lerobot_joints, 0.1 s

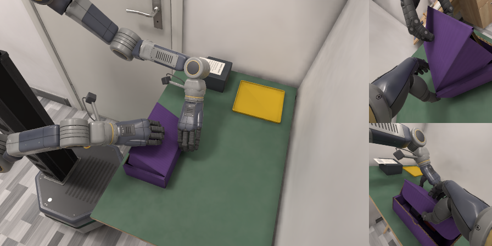R joints 3 10 -18 104 30 -59 -6, 493 3 941, 15 45 -88, 87 37 34, 50, tips 16 14 124, 21 78 125, 4 79 125, -12 79 121, -27 81 109. L joints 13 50 -33 50 64 -77 -82, 604 67 877, 16 -8 -98, -3 100 -9, 75, tips 15 -2 124, 21 -92 126, 4 -92 125, -13 -92 121, -27 -92 108. Torso joints 622. Base. Camera 732 -381 1605, -18 56 -81, 94 33 2
{"right_j1.pos": 3.4, "right_j2.pos": 9.7, "right_j3.pos": -18.0, "right_j4.pos": 104.2, "right_j5.pos": 30.1, "right_j6.pos": -59.1, "right_j7.pos": -6.0, "right_grip.pos": 52, "right_thumb_x.pos": 16.0, "right_thumb_y.pos": 13.8, "right_thumb_z.pos": 124.0, "right_index_x.pos": 21.2, "right_index_y.pos": 78.5, "right_index_z.pos": 125.1, "right_middle_x.pos": 4.1, "right_middle_y.pos": 78.7, "right_middle_z.pos": 125.0, "right_ring_x.pos": -12.1, "right_ring_y.pos": 79.1, "right_ring_z.pos": 121.2, "right_little_x.pos": -27.1, "right_little_y.pos": 81.0, "right_little_z.pos": 109.3, "left_j1.pos": 12.5, "left_j2.pos": 49.5, "left_j3.pos": -32.9, "left_j4.pos": 50.1, "left_j5.pos": 63.7, "left_j6.pos": -76.7, "left_j7.pos": -81.9, "left_grip.pos": 78, "left_thumb_x.pos": 14.7, "left_thumb_y.pos": -1.9, "left_thumb_z.pos": 124.4, "left_index_x.pos": 20.9, "left_index_y.pos": -92.0, "left_index_z.pos": 125.5, "left_middle_x.pos": 4.1, "left_middle_y.pos": -91.7, "left_middle_z.pos": 125.1, "left_ring_x.pos": -12.9, "left_ring_y.pos": -91.7, "left_ring_z.pos": 121.2, "left_little_x.pos": -27.5, "left_little_y.pos": -92.3, "left_little_z.pos": 108.1, "t1.pos": 621.6, "forward.pos": 0.0, "left.pos": 0.0, "turn_left.pos": 0.0}

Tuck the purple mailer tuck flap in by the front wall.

{"right_j1.pos": 3.7, "right_j2.pos": 5.0, "right_j3.pos": -18.3, "right_j4.pos": 104.6, "right_j5.pos": 31.1, "right_j6.pos": -51.8, "right_j7.pos": -12.2, "right_grip.pos": 36, "right_thumb_x.pos": 13.1, "right_thumb_y.pos": 18.8, "right_thumb_z.pos": 124.0, "right_index_x.pos": 21.2, "right_index_y.pos": 78.5, "right_index_z.pos": 126.1, "right_middle_x.pos": 4.1, "right_middle_y.pos": 77.5, "right_middle_z.pos": 124.9, "right_ring_x.pos": -12.1, "right_ring_y.pos": 78.9, "right_ring_z.pos": 121.2, "right_little_x.pos": -27.2, "right_little_y.pos": 80.1, "right_little_z.pos": 109.4, "left_j1.pos": 12.6, "left_j2.pos": 49.4, "left_j3.pos": -32.9, "left_j4.pos": 50.2, "left_j5.pos": 63.7, "left_j6.pos": -76.6, "left_j7.pos": -81.8, "left_grip.pos": 78, "left_thumb_x.pos": 16.9, "left_thumb_y.pos": -2.3, "left_thumb_z.pos": 124.5, "left_index_x.pos": 21.2, "left_index_y.pos": -91.8, "left_index_z.pos": 124.8, "left_middle_x.pos": 4.2, "left_middle_y.pos": -91.8, "left_middle_z.pos": 125.1, "left_ring_x.pos": -12.8, "left_ring_y.pos": -91.9, "left_ring_z.pos": 121.2, "left_little_x.pos": -27.5, "left_little_y.pos": -93.9, "left_little_z.pos": 107.3, "t1.pos": 621.4, "forward.pos": 0.1, "left.pos": 0.0, "turn_left.pos": 0.0}
